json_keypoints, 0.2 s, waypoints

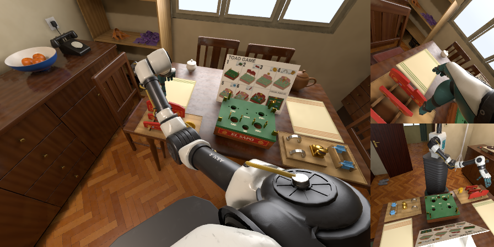R 662 -273 235, 3 -7 -100, 87 -49 6, 96, tips 15 -12 123, 21 106 124, 4 106 125, -13 107 122, -28 104 102. Base. Head -30 48. Camera 78 -42 684, 55 -33 -77, -50 -87 2
{"arm": {"points": [658.2, -264.8, 354.3, 611.5, -244.0, 231.2, 712.1, -301.2, 238.0], "thumb": [15.0, -12.1, 123.1], "index": [21.1, 105.7, 124.2], "middle": [4.0, 106.4, 125.3], "ring": [-12.5, 106.7, 121.6], "little": [-28.1, 104.4, 102.2]}, "base": [0.0, 0.0, 0.000], "head": [-0.523, 0.840]}

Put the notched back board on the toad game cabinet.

{"arm": {"points": [658.5, -260.8, 354.5, 609.6, -232.5, 233.8, 709.1, -292.1, 235.3], "thumb": [14.9, -12.0, 123.1], "index": [21.1, 105.6, 124.3], "ring": [-12.6, 106.7, 121.6], "little": [-28.2, 104.3, 102.2]}, "base": [-0.1, -0.1, 0.000], "head": [-0.521, 0.840]}
